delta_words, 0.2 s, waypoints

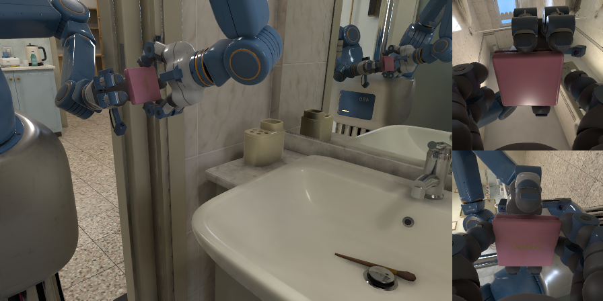R -133 81 606, -80 28 53, 23 96 -16, 58, tips 0 -41 115, 15 39 117, -15 39 117. L -164 87 609, 79 -24 -56, 58 0 82, 74, tips 0 48 116, 15 -48 117, -15 -48 117. Camera 1196, 1 33 94, 100 -2 0

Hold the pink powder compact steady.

R right 0 close 15t500520494i500484495m500484495 L right 3 up 1 near 2 tipaway 0 close 3t500499500i500501500m500501500
